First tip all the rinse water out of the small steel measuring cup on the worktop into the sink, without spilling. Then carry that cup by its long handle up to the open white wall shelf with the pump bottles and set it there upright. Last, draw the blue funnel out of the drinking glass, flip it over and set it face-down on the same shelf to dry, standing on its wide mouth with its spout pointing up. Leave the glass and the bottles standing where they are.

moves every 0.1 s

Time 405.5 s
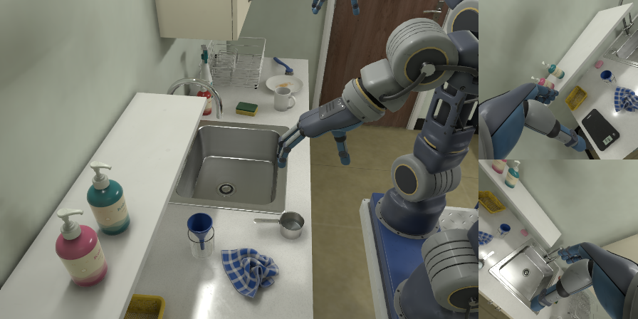C540 R561579487500600500401500514081t513490603i518589604m503590605r489590602e612562416 L530598365500600500599500486080t513510603i518411604m503411605r489410602e633567344

R501499500t500501500i500499500m500499500r500499500 L501499500
R499504500499502499500t500504501i500498501r500498500
R497513499497504497500t500513503i500493502m500496500r500496500
R493523499495507495500t500505501i500495501m500495500r500495500
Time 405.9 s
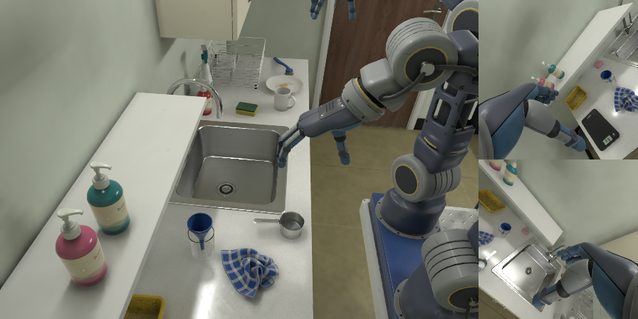C540 R559583487503600497402504518076t513497605i518585606m503587605r490587602e612562416 L530598365500600500599500486080t513510603i518411604m503411605r489410602e633567344

R489532500493510493500t500503500i500495500m500494500r500495500
R487539500492512492500t500501499i500497499m500495500r500495500
R487541500492513491500t500502499i500496499m500494500r500494500
R486541499492513491500t500504500i500495500m500495500
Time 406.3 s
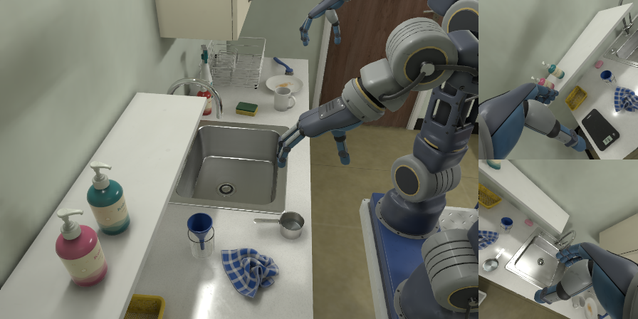C540 R553600486514597482408520535067t513499604i518579605m503580605r490580602e611562418 L530598365500600500599500486080t513510603i518411604m503411605r489410602e633567344

R486541499491513491500t500505500i500494500m500494500r500494500
R487542499491513491500t500506500i500494500m500495500r500495500
R487543498491512491500i500494500m500495500r500495500
R488544497490512491500t500505500i500494500m500495500r500495500
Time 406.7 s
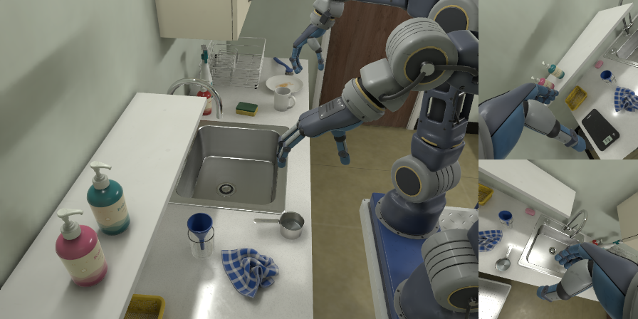C540 R547620485523591465420538547055t513505604i518571605m503574605r490574602e606563425 L530598365500600500599500486080t513510603i518411604m503411605r489410602e633567344

R488545496490512491500t500505500i500495500m500495500r500495500
R488545495490511491500t500505500m500495500r500495500
R488545494490511492500t500501500i500499500m500498500r500496500
R488546493489511492500t500511499i500493499m500497499r500497500
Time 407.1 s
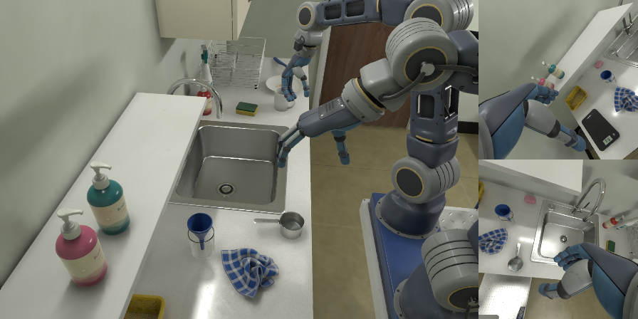C540 R541640482526580446436556552046t513510604i518567605m503569605r490568602e599566435 L530598365500600500599500486080t513510603i518411604m503411605r489410602e633567344

R489547493489511492500t500501500i500499500m500499500r500498500
R490548493489511492500t500510499i500495500m500496500
R490548492489511492500t500498501i500502501m500499501e479517531
R491548491488511491500t500498500m500498500
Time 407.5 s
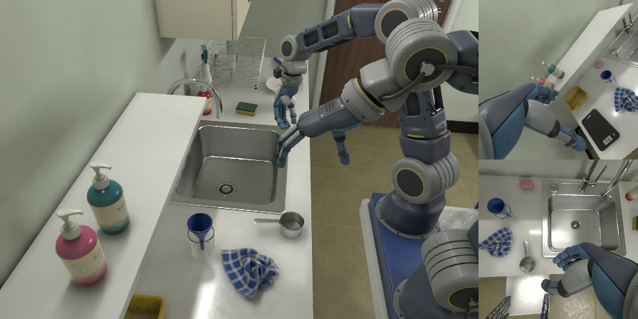C540 R536662479525565428453573550037t513515605i518564605m503566605r490567602e590572448 L530598365500600500599500486080t513510603i518411604m503411605r489410602e633567344

R493547491488511492500
R494547490489511492500
R495548490489511492500t500500501r500499500
R497548490489511492500t500501500
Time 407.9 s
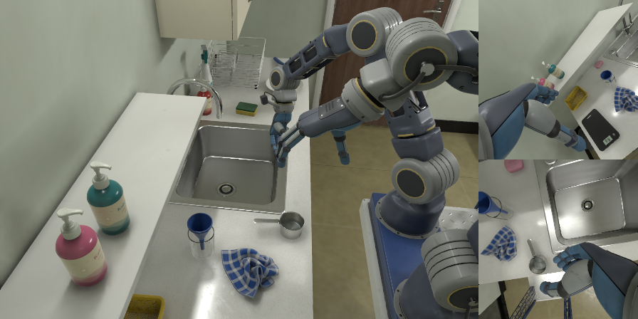C540 R533683474519548414472586542040t512513605i518566606m504565605r490566602e579583461 L530598365500600500599500486080t513510603i518411604m503411605r489410602e633567344

R498548489489511492500t500501500
R499548488489511492500
R501548488489511492500
R502547488489511492500
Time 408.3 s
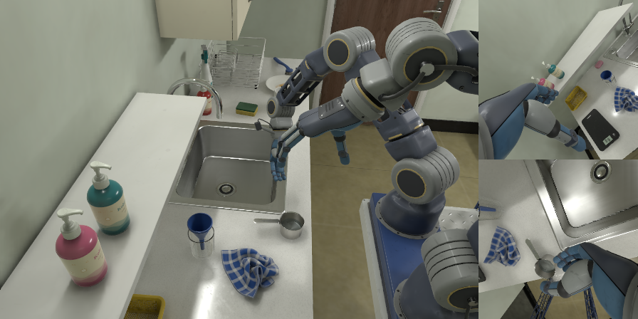C540 R532704469508529405489595528039t513514605i518566606m504565605r490566602e570598472 L530598365500600500599500486080t513510603i518411604m503411605r489410602e633567344

R502544488490511493500
R501535491492509494500
R501524494494506496500
R501513496497503498500
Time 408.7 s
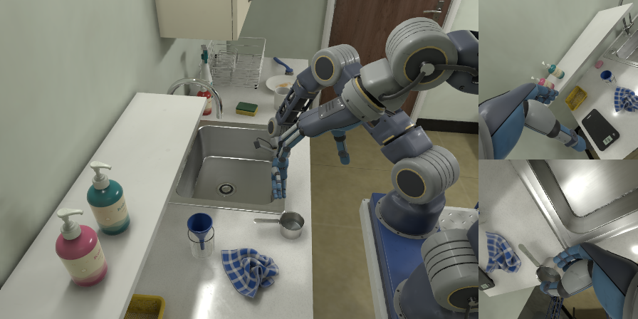C540 R532718465499518402500598518039t513514605i518566606m504565605r490566602e565613480 L530598365500600500599500486080t513510603i518411604m503411605r489410602e633567344

R501505498
hold
hold
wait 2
R501498499
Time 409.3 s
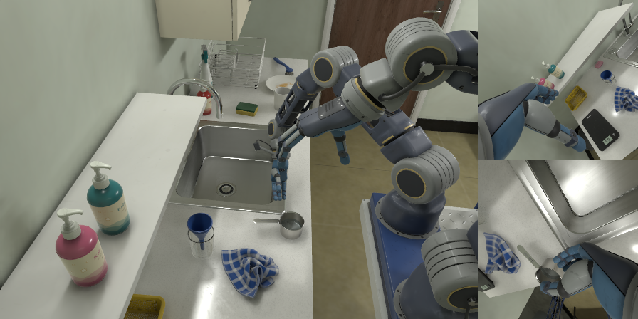C540 R531719465499518402500598518039t513514605i518566606m504565605r490566602e565614481 L530598365500600500599500486080t513510603i518411604m503411605r489410602e633567344

R502497499
hold
hold
R501500499
R498503496
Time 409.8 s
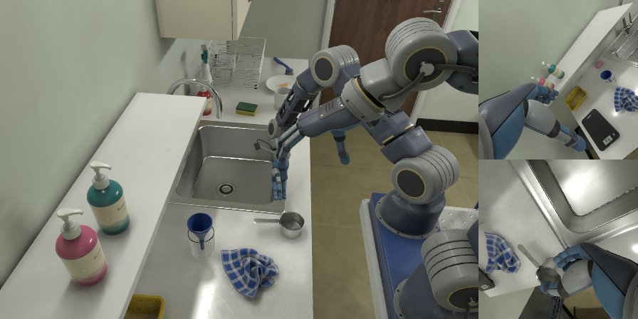C540 R532719465499518402500598518039t513514605i518566606m504565605r490566602e565613481 L530598365500600500599500486080t513510603i518411604m503411605r489410602e633567344

R493507491
R488512485500501500500
R484516481t500501500i500499500r500499500
R484517478500501500500m500499500
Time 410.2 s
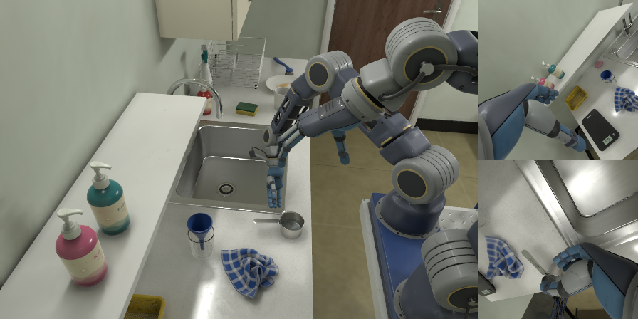C540 R526724459498518402500598518039t513514605i518566606m504565605r490566602e560618480 L530598365500600500599500486080t513510603i518411604m503411605r489410602e633567344

R486516477t500503500i500496500m500496500r500496500
R492512478t500510499i500494499m500497500r500497500
R496507480t500504500i500495500m500496500r500496500
R499504482t500507499i500495499
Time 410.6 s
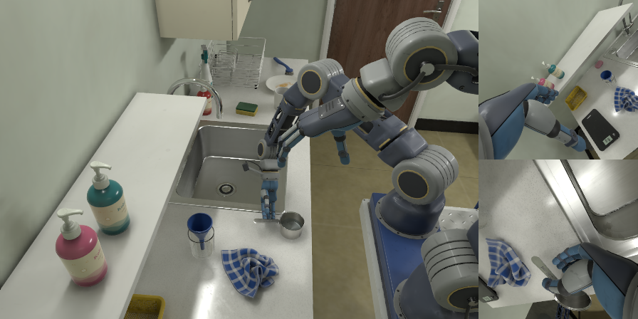C540 R521730449497517402501598517028t513520604i518560605m504562605r490562602e556622478 L530598365500600500599500486080t513510603i518411604m503411605r489410602e633567344

R500503486t501516496i500489498m500494499
R501501492t500499500i500501500m500499500
Rt500494501
Ri500506501
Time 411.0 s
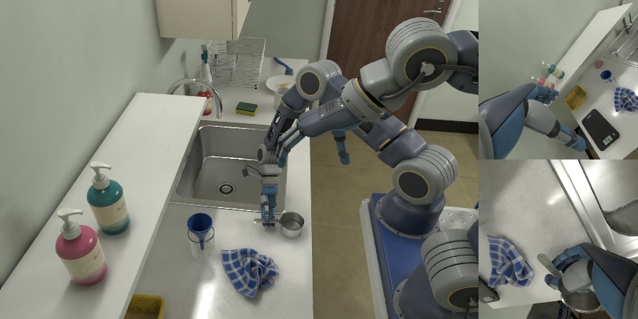C540 R521731446497517402501598517022t513524604i518558605m504559605r490561602e555622477 L530598365500600500599500486080t513510603i518411604m503411605r489410602e633567344

hold
Rt500504500i500496500m500496500r500495500
hold
Ri500496500m500495500r500495500
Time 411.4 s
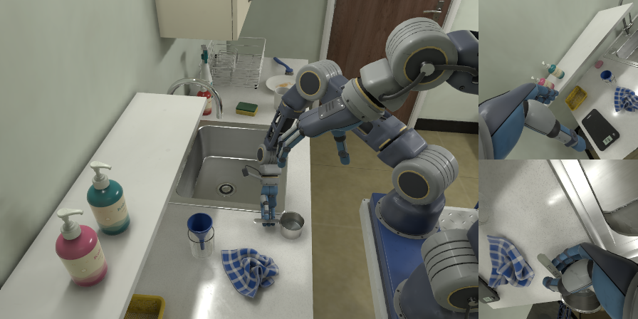C540 R521731446497517402501598517022t513523604i518557605m504557605r490557602e555622477 L530598365500600500599500486080t513510603i518411604m503411605r489410602e633567344

Rt500504500i500496500m500495500r500495500
Ri500496500m500495500r500495500
Rt500503500i500495500m500495500r500495500
Rt500503500i500495500m500495500r500495500
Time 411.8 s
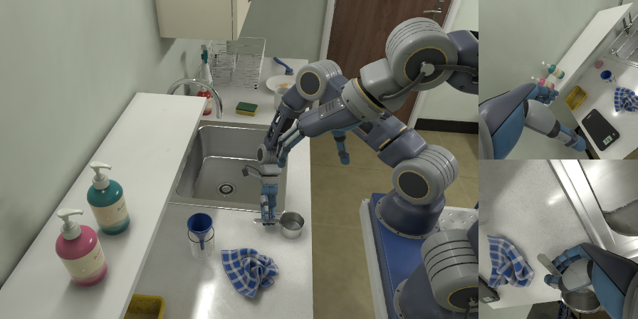C540 R521731446497518402501598517013t513526604i518552605m504551605r490551602e555622477 L530598365500600500599500486080t513510603i518411604m503411605r489410602e633567344

Rt500504500i500495500m500495500r500495500
Ri500495500m500495500r500495500
Rt499504500i500495500m500495500r500494500
Rt499504500i500495500m500495500r500499500
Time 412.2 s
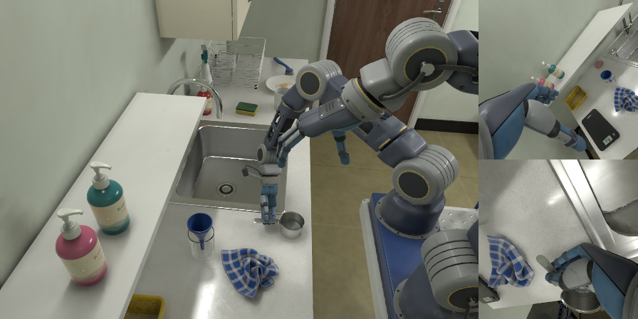C540 R521731446497518402501598518003t513530604i518546606m504545606r490546603e555622477 L530598365500600500599500486080t513510603i518411604m503411605r489410602e633567344

Rt500504500i500496500r500500499
Rt501506498i500496499m500498499r500497499
Rt503521491i499488494m500494496r500496498
Rt505532481i498481489m501489493r501495498
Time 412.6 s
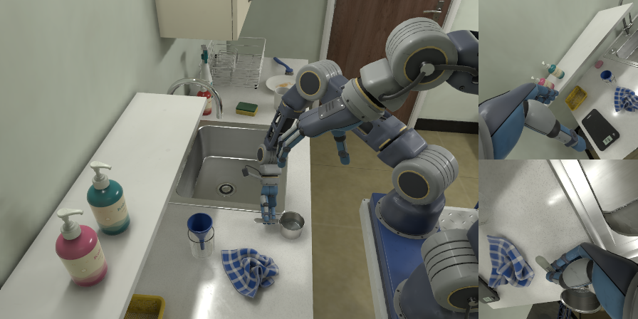C540 R521731446497518402501598517000t513533604i518543605m503544606r489545602e555622477 L530598365500600500599500486080t513510603i518411604m503411605r489410602e633567344

Rt505535478i498480488m501488493r501494497
R501498500i498479488m501487493
R501492500
R500484501
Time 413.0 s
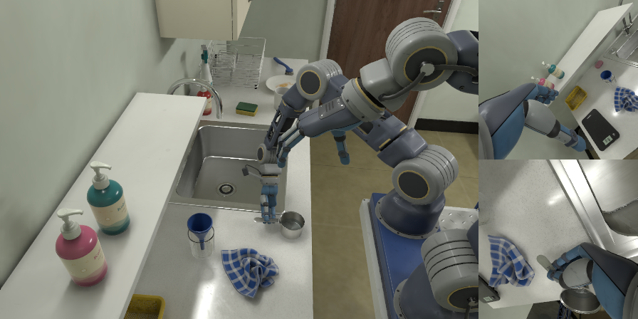C540 R521730446497518402500598518000t513534603i517543605m503543605r489545602e555621477 L530598365500600500599500486080t513510603i518411604m503411605r489410602e633567344

R499477503
R499472505
R499475505
R500482504
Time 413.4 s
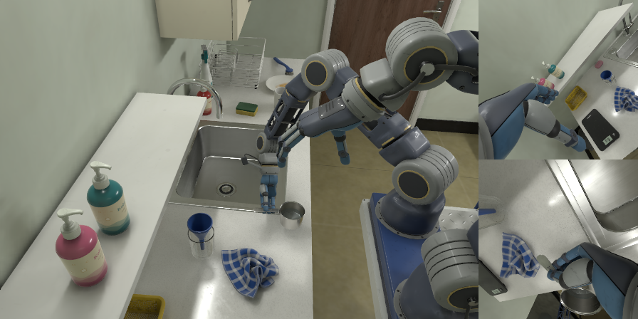C540 R520719448497518402500598518000t513534603i517543605m502543605r489544602e558613474 L530598365500600500599500486080t513510603i518411604m503411605r489410602e633567344

R500490502
hold
hold
hold
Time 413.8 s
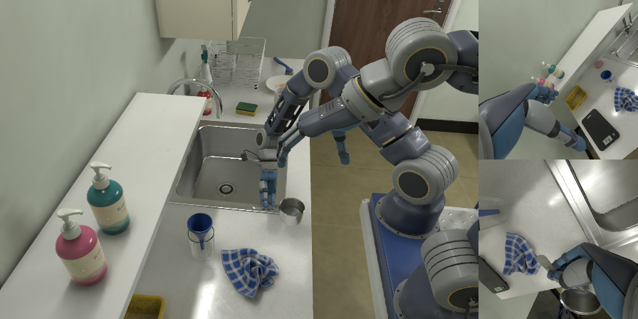C540 R520717448497518402500598518000t513534603i517543605m502543605r489544602e558611473 L530598365500600500599500486080t513510603i518411604m503411605r489410602e633567344

hold
R500499508500503500500e505502506
R498500518500507500500
R496500530500512499500
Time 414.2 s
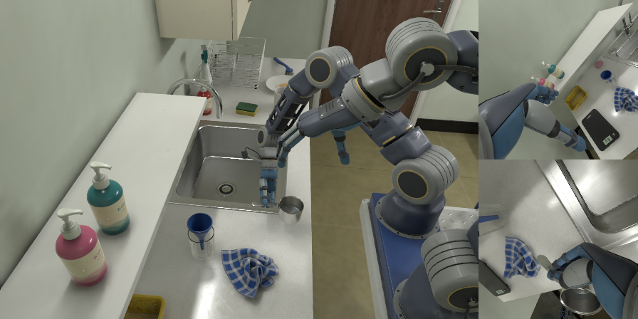C540 R519717452492518402501598517000t513534603i517543605m502543605r489544602e560612476 L530598365500600500599500486080t513510603i518411604m503411605r489410602e633567344

R494500540500515499500
R493500547501516500500
R492500549501517501500m502486492
R490499549502516502500
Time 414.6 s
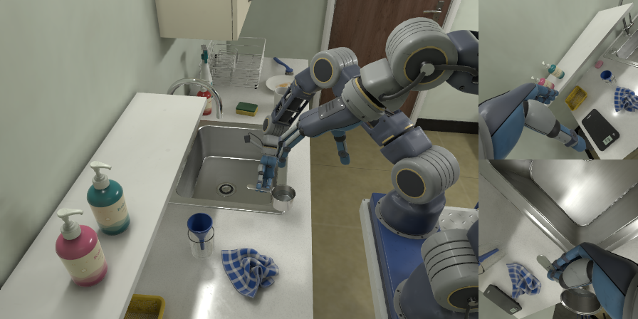C540 R515718472469518407505598518000t513534603i517543605m503543606r489544602e565615482 L530598365500600500599500486080t513510603i518411604m503411605r489410602e633567344

R488499549504514503500
R487499548505513504500
R486499548506512504500
R485499548507511504500
